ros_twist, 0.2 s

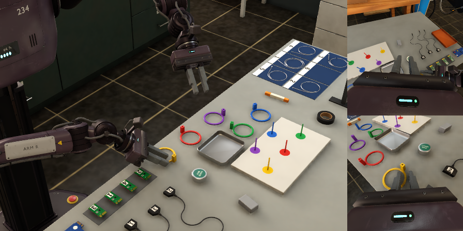R 453 223 15, 56 60 -57, 73 -68 0, 20. L 491 340 233, 72 -38 -57, -47 -89 0, 20. Camera 1226 -531 1028, -55 57 -62, 72 69 -1

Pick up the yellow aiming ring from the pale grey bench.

right_twist: {linear: {x: 0.000, y: 0.000, z: 0.000}, angular: {x: 0.00, y: 0.00, z: 0.00}}
right_gripper: {position: 0.000}
left_twist: {linear: {x: 0.000, y: 0.000, z: 0.000}, angular: {x: 0.00, y: 0.00, z: 0.00}}
left_gripper: {position: 0.020}
